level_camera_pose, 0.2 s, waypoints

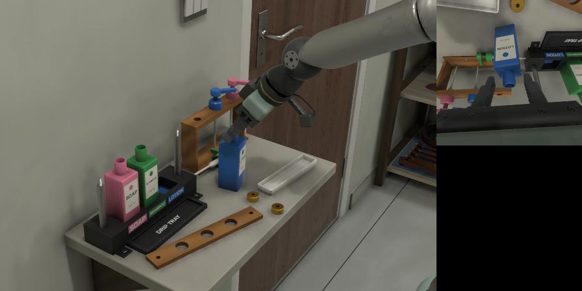R 47 608 1120, -51 81 27, -48 0 -88, 49. Camera 742, 1 50 87, 100 -2 0
R512652530449581527452500412049

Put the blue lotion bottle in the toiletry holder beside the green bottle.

R511653530449581528452500412015
